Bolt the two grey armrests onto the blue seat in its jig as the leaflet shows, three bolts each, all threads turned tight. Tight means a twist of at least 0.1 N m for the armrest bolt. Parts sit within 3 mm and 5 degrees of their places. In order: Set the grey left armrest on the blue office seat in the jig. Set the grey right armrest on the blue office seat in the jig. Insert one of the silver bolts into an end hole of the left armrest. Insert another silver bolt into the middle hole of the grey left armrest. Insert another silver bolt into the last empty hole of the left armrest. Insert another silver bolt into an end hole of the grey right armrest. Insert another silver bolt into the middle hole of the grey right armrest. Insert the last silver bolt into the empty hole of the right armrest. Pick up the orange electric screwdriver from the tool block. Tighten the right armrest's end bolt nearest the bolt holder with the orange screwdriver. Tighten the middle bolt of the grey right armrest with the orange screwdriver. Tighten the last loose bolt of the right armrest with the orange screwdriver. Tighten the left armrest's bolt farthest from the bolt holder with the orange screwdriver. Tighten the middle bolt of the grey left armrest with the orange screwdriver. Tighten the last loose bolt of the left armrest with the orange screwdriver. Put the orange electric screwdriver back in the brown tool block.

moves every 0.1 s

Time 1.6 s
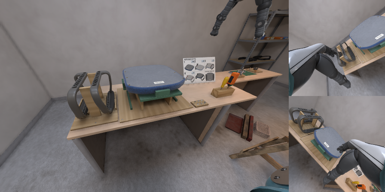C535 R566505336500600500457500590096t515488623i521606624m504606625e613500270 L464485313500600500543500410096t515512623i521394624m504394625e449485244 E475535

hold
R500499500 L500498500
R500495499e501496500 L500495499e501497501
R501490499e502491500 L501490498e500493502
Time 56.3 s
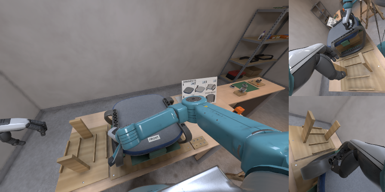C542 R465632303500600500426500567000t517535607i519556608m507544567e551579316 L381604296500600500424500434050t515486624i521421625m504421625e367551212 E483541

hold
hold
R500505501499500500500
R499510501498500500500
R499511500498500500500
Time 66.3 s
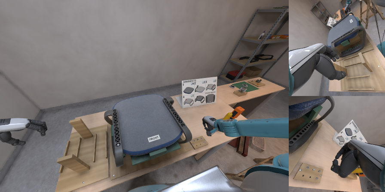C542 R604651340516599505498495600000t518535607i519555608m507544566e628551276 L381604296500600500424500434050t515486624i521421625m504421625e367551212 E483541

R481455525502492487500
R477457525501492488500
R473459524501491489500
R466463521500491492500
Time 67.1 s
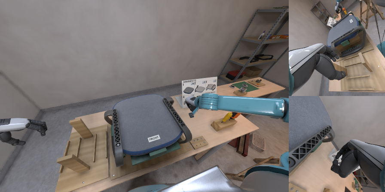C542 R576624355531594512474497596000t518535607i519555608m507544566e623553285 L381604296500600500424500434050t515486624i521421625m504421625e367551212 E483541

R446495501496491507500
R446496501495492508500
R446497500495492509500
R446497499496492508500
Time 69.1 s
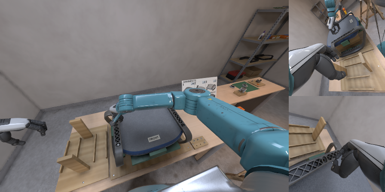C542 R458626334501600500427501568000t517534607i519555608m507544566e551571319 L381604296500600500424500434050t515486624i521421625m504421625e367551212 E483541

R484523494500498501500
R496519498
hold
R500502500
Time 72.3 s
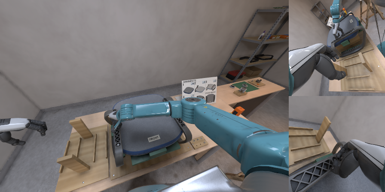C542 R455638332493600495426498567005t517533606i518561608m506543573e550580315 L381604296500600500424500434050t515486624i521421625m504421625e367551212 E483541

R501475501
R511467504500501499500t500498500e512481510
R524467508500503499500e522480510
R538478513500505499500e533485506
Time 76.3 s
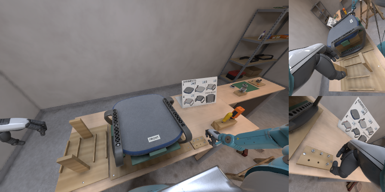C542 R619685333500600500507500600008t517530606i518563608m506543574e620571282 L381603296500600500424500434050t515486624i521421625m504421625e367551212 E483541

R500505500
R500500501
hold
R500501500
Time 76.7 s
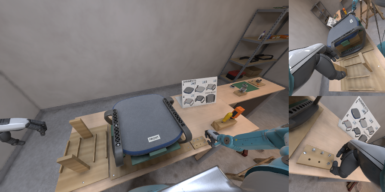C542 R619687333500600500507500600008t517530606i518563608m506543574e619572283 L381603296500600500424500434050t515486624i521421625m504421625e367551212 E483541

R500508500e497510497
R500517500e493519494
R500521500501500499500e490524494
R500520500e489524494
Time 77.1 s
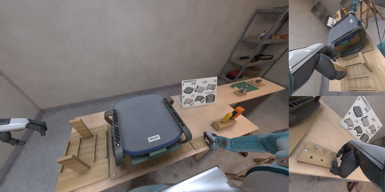C542 R619694333500600500507500600008t517530606i518563608m506543574e616579281 L381604296500600500424500434050t515486624i521421625m504421625e367551212 E483541

R499516500e491520493
R500512499500500500500e493516492
R501507499e496509495
hold
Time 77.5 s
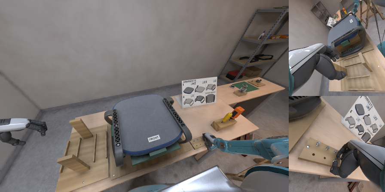C542 R619698333500600500507500600008t517530606i518563608m506543574e613586278 L381604296500600500424500434050t515486624i521421625m504421625e367551212 E483541

hold
hold
Rt500505500i500495500
hold
Ri500495500
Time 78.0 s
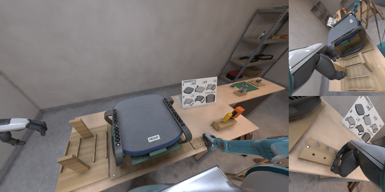C542 R619698333500600501507499600002t517534606i518559608m506543574e613586278 L381604296500600500424500434050t515486624i521421625m504421625e367551212 E483541

Ri501495500
Rt500501500i501495500
Rt500502500i501495499
Rt500499499i500499499
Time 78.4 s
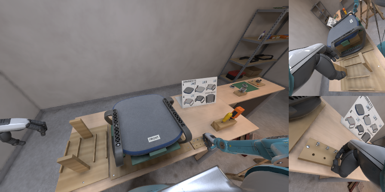C542 R619698333500600501507499600000t517535607i519555608m506543574e613586278 L381604296500600500424500434050t515486624i521421625m504421625e367551212 E483541

Rt501501498i500498498m500500497
hold
Rt500503499i500497499m500500497
Ri500498499m500500497
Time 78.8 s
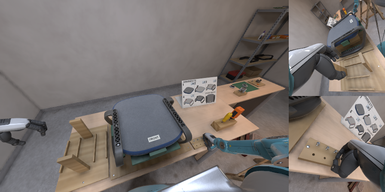C542 R619698333500600501507499600000t518534606i519555608m506543571e613586278 L381604296500600500424500434050t515486624i521421625m504421625e367551212 E483541

Rt500502499m500500497
Ri500498499
R500494500
R500484500
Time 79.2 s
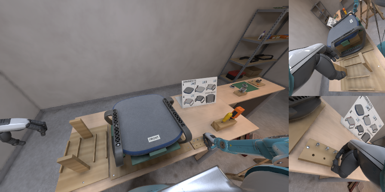C542 R619696333500600501507499600000t518535606i519555608m506543568e614585278 L381604296500600500424500434050t515486624i521421625m504421625e367551212 E483541

R500471501
R500459501
R498451501500499500500
R496447503500499499500
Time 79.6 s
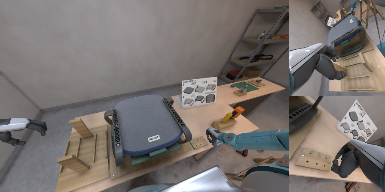C542 R618678333501600501507499600000t518535606i519555608m506543568e623568279 L381604296500600500424500434050t515486624i521421625m504421625e367551212 E483541

R492447507500498497500
R486449512501496494500t500503499
R480452516502495491500i500497499m500501499
R476455520502494489500
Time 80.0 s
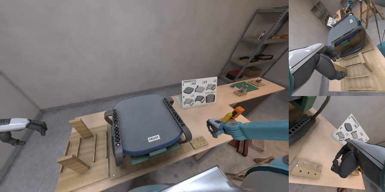C542 R612657339512599504501496600000t518535606i519555608m506544568e627552276 L381604296500600500424500434050t515486624i521421625m504421625e367551212 E483541

R474456522501493488500m500501499
R473457522501492487500m500500499
R472458521501492488500
R469460521501492489500
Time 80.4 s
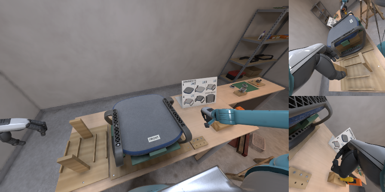C542 R601638348528596508490495599000t517535606i519555608m506544567e628548276 L381604296500600500424500434050t515486624i521421625m504421625e367551212 E483541

R464465521501492492500
R459470519500492495500
R454475517499492498500
R450481514499492501500
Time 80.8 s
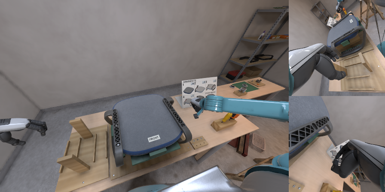C542 R585627355533594511479496598000t517535606i519555608m506544567e625552282 L381604296500600500424500434050t515486624i521421625m504421625e367551212 E483541

R448488512498492504500
R448493510497492506500
R447496509496492507500
R447497509496492507500
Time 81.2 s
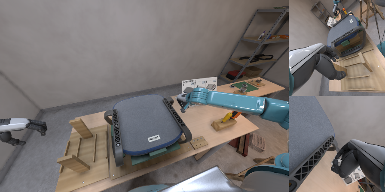C542 R562623359525596510468498595000t517535606i519555608m506544567e618561291 L381604296500600500424500434050t515486624i521421625m504421625e367551212 E483541

R446497508496492508500
R446497507496492508500e475513524
R446497507496492507500e473511524
R447498507497492507500
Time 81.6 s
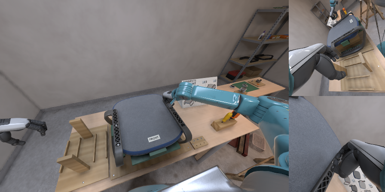C542 R536621363512599506455500589000t517535606i519555608m506544567e607567302 L381604296500600500424500434050t515486624i521421625m504421625e367551212 E483541

R446498506497493506500
R446498505497493505500
R445499504498493505500
R446500503498493505500
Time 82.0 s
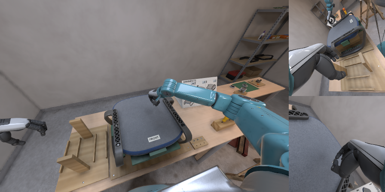C542 R512621364504600502446500584000t517535606i519555608m506544567e591572310 L381604296500600500424500434050t515486624i521421625m504421625e367551212 E483541

R445500502498493504500
R445500501499493503500e458503515
R445501500500493502500
R446501499500494501500t501504498
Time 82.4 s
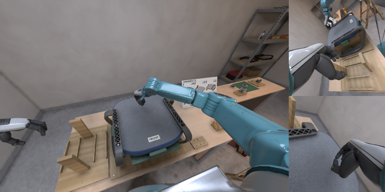C542 R491621365501600500439500579000t517535606i519555608m506544567e573574317 L381604296500600500424500434050t515486624i521421625m504421625e367551212 E483541

R445502498500494501500
R445502498500494501500
R445502498500494501500
R445502497501494500500e447490500
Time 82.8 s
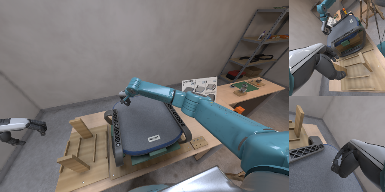C542 R464623363500600499431501572000t518535606i519555608m506544567e551574318 L381604296500600500424500434050t515486624i521421625m504421625e367551212 E483541

R447506497501494500500e448489496
R453512498501494500500e450494490
R466519498500496501500
R483522500
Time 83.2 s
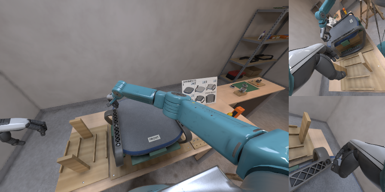C542 R448627362501600500426501567000t518535606i519555608m506544567e531571314 L381604296500600500424500434050t515486624i521421625m504421625e368551212 E483541

R496519501
R500510500501500500500t500503499
hold
R500501500m500500501
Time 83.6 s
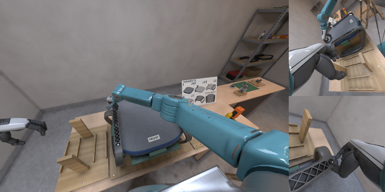C542 R446632362500600500426500567000t518535606i519555608m506544567e528573312 L381604296500600500424500434050t515486624i521421625m504421625e367551212 E483541

hold
R501501501499500501500
R501502501498500503500
R500503501498500505500
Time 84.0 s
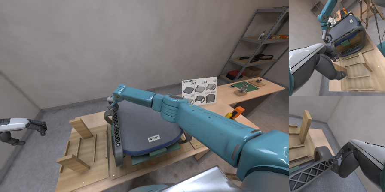C542 R446633362497600498426499567000t518535606i519555608m506544567e528574312 L381604296500600500424500434050t515486624i521421625m504421625e367551212 E483541

R500503501497500505500
R501503500497500505500
R501503500497500505500
R500505500497500504500
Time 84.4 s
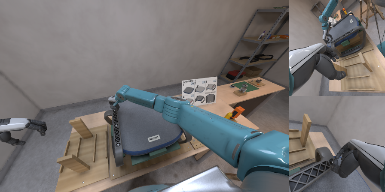C542 R446634362490599494426497567000t518535606i519555608m506544567e530576312 L381604296500600500424500434050t515486624i521421625m504421625e367551212 E483541

R500508500498500503500
R500509500
R500509500
R499506500
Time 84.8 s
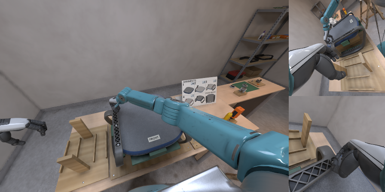C542 R446638362488599493426496567000t518535606i519555608m506544567e530577311 L381604296500600500424500434050t515486624i521421625m504421625e367551212 E483541

R500503500
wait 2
Rt500501499i500499499
Rt501500500i500499500
Rt500499500i500501500
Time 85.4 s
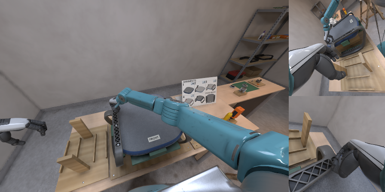C542 R446638362488599493426496567000t518535606i519555608m506544567e529578311 L381604296500600500424500434050t515486624i521421625m504421625e367551212 E483541

Rt500498500i500502500
Rt500497500i500505500m500500501
Ri499506500m500499503
Rt499500500m500499504
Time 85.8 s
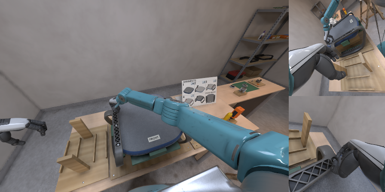C542 R446638362488599493426496567005t518532606i518560608m506544569e529578311 L381604296500600500424500434050t515486624i521421625m504421625e367551212 E483541

Ri500502499m500500502
Rt500501500m500500502
Rm500500502
Rm500500502
Rm500500502
hold
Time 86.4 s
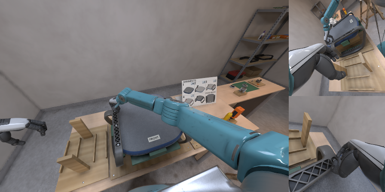C542 R446638362488599493426496567005t518533606i518562608m506543573e529578311 L381604296500600500424500434050t515486624i521421625m504421625e367551212 E483541

R500494500t500497500i499502500
R500482500
R506472500
R517466501501502499500
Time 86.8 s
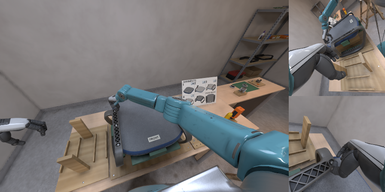C542 R447631362488599493426496567008t518530606i518564608m506543574e533576313 L381604296500600500424500434050t515486624i521421625m504421625e367551212 E483541

R532472502501504498500e539492515
R545483502501505497500
R552493502500505497500
R554497502500506497500
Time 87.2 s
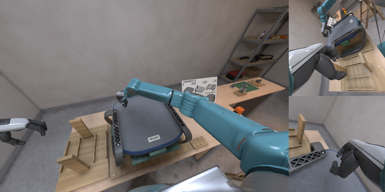C542 R464623363491600496431497572009t518530606i518564608m506543574e552575318 L381604296500600500424500434050t515486624i521421625m504421625e367551212 E483541

R554498503501506497500
R554498502501506497500
R554498502501506496500
R554499501500506496500e542493493
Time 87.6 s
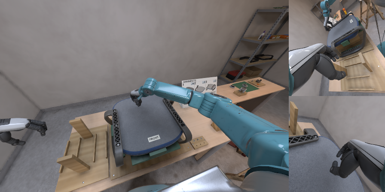C542 R487622365495600499438498578009t518530606i518564608m506543574e572575316 L381604296500600500424500434050t515486624i521421625m504421625e367551212 E483541

R553499500501507496500e541491491
R553499499502507495500
R553500498502507495500
R553500497502507495500
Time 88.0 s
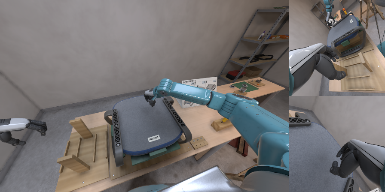C542 R511622365501600502446499584009t518530606i518564608m506543574e589572312 L381604296500600500424500434050t515486624i521421625m504421625e367551212 E483541

R553500497502507494500
R553502495503507493500
R553502495503507493500
R553502494503507493500
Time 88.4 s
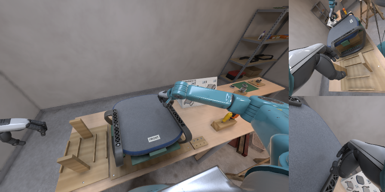C542 R531622363510599505454500589009t518530606i518564608m506543574e604568303 L381604296500600500424500434050t515486624i521421625m504421625e367551212 E483541

R552502493503507493500
R552503492504507493500
R552503492504508493500
R552503492504508492500
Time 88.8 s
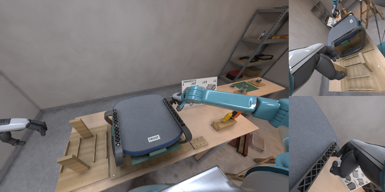C542 R557623360522597510465498594009t518530606i518564608m506543574e616562293 L381604296500600500424500434050t515486624i521421625m504421625e367551212 E483541

R551504492503507492500
R551506491503507493500
R550511489503507495500
R548518487502507497500
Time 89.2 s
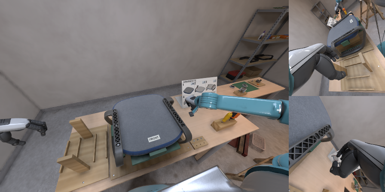C542 R579626357532594512475496597009t518530606i518564608m506543574e624555284 L381604296500600500424500434050t515486624i521421625m504421625e367551212 E483541

R542526484500506501500
R534534482499504505500
R525541480498503509500
R517546479497502511500
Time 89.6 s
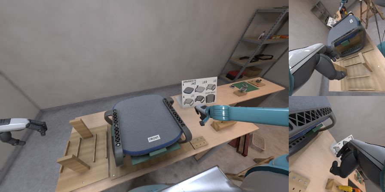C542 R594640349527596509482496598009t518530606i518564608m506543574e627551278 L381604296500600500424500434050t515486624i521421625m504421625e367551212 E483541

R512548479496501512500
R509548479496500513500
R507549481496500513500
R506550484497500511500
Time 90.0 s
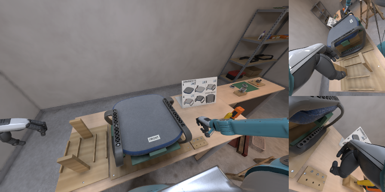C542 R598658341511599504483498599009t518530606i518564608m506543574e626557278 L381604296500600500424500434050t515486624i521421625m504421625e367551212 E483541

R505551487497500508500e490533505
R502551492498500505500e487538504
R500544497e486538501
R500534498e488531497
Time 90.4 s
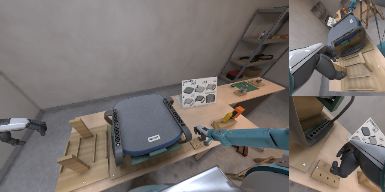C542 R599681336500600500483500598009t518530606i518564608m506543574e621572279 L381604296500600500424500434050t515486624i521421625m504421625e367551212 E483541

R501520500e491521498
R500509500
hold
hold
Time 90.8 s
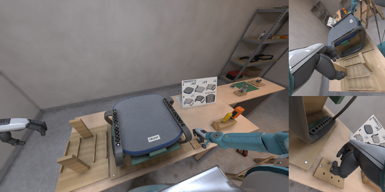C542 R599687336500600500483500599009t518530606i518564608m506543574e618578279 L381604296500600500424500434050t515486624i521421625m504421625e367551212 E483541

hold
R500508500
R500517500500500501500
R500521500
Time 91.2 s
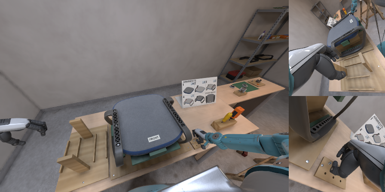C542 R599691336500600500483500599009t518530606i518564608m506543574e617581278 L381604296500600500424500434050t515486624i521421625m504421625e367551212 E483541

R501520499
R500516500
R500511500
R500506500
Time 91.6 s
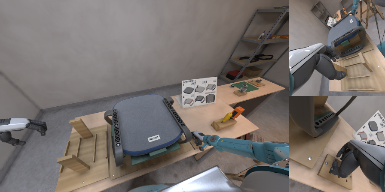C542 R599698336500600500483500599009t518530606i518564608m506543574e613590274 L381604296500600500424500434050t515486624i521421625m504421625e367551212 E483541

hold
hold
hold
Rt500505500i501495500
hold
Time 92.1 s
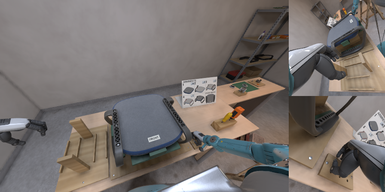C542 R599698336500600500483500599005t518533606i518561608m506543574e612590274 L381604296500600500424500434050t515486624i521421625m504421625e367551212 E483541

Ri501495500
Rt500502500i500495500
Ri500495500
Rt500502500i500495500
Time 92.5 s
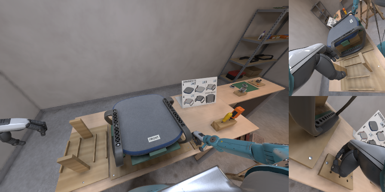C542 R599698336500600500483500599000t518535607i519556608m506543574e612590274 L381604296500600500424500434050t515486624i521421625m504421625e367551212 E483541

Rt500499499i500499499
Rt500501498i500498498m500500498
Rm500500497
Rt500503499i500497499m500500497
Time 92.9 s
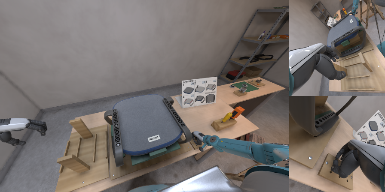C542 R599698336500600500483500599000t518534606i519555608m506543572e612590274 L381604296500600500424500434050t515486624i521421625m504421625e367551212 E483541

Rm500500497
Rm500500497
Rm500500497
R500494500
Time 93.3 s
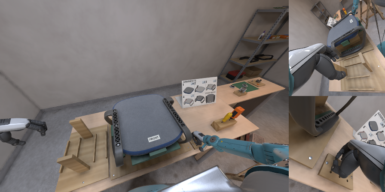C542 R599698336500600500483500599000t517534607i519555608m507543568e612590274 L381604296500600500424500434050t515486624i521421625m504421625e367551212 E483541

R500484500m500501498
R500471501
R500460500
R501452501500500499500
